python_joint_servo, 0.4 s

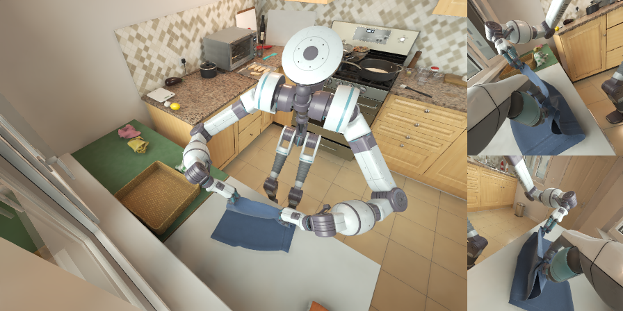R joints 63 47 -35 107 99 -84 -45, 591 -166 914, -17 12 -98, 0 99 12, 0, tips 23 65 149, 29 83 154, 6 53 151. L joints 53 45 -33 113 91 -81 -43, 543 132 855, -16 -12 -98, 0 99 -13, 0, tips 24 -65 149, 30 -85 154, 7 -54 151. Torso joints 450. Base. Camera 1103 174 1859, -60 -36 -71, -48 87 -4
right.servo_j([1.097, 0.824, -0.617, 1.874, 1.729, -1.471, -0.781])
right.gripper.move(0.000)
right.move_thumb(0.023, 0.065, 0.149)
right.move_index(0.029, 0.083, 0.154)
right.move_middle(0.006, 0.053, 0.151)
left.servo_j([0.924, 0.780, -0.571, 1.975, 1.595, -1.422, -0.758])
left.gripper.move(0.000)
left.move_thumb(0.024, -0.065, 0.149)
left.move_index(0.030, -0.085, 0.154)
left.move_middle(0.007, -0.054, 0.151)
torso.move(0.450)
base.move(0.000, 0.000, 0.000)

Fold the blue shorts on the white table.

right.servo_j([1.134, 0.764, -0.655, 1.742, 1.733, -1.521, -0.815])
right.move_thumb(0.025, 0.079, 0.141)
right.move_index(0.029, 0.068, 0.149)
right.move_middle(0.006, 0.052, 0.150)
left.servo_j([0.962, 0.742, -0.595, 1.879, 1.625, -1.469, -0.774])
left.move_thumb(0.024, -0.078, 0.142)
left.move_index(0.030, -0.072, 0.151)
left.move_middle(0.007, -0.051, 0.149)
